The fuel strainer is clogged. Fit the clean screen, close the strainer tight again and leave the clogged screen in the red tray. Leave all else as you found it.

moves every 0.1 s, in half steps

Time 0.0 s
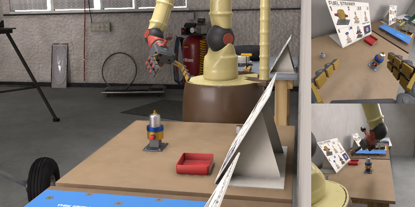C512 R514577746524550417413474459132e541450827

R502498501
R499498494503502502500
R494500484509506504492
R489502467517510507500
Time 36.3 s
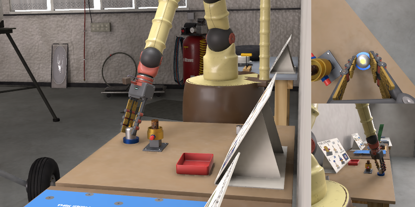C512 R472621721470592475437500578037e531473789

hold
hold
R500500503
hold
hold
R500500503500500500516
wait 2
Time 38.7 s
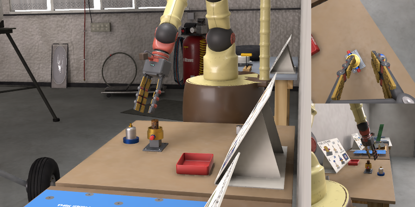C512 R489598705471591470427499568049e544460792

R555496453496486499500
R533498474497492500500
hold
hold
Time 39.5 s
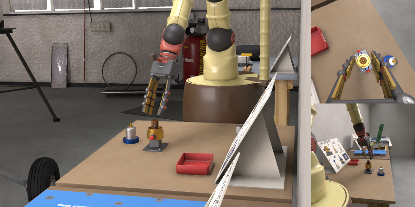C512 R495599699472590467423500564049e547461789

R499534502
R499538502
R500536503
R500524503
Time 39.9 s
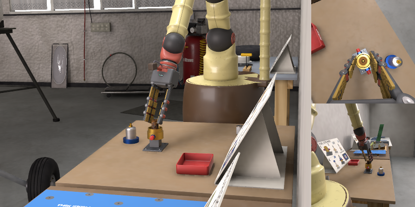C512 R495607699472590467423500564039e545465786

R500512503
hold
hold
R499496504498500499460
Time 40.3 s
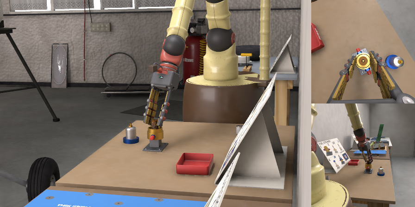C512 R495608699472590467423500564040e545466785

hold
hold
hold
hold
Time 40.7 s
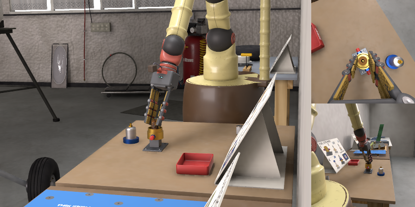C512 R495608699473590467423500564031e544466785

hold
hold
R500496503
hold
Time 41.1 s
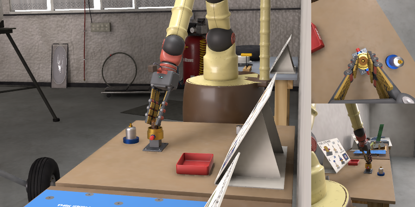C512 R495608699473590467423500564024e544466785

hold
hold
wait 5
R500480503
R500466503
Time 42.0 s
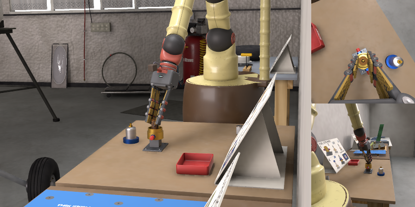C512 R495606699473590467423501564023e544465786

R501448498
R503446495
R513454475500498500500
R523474457502496501500
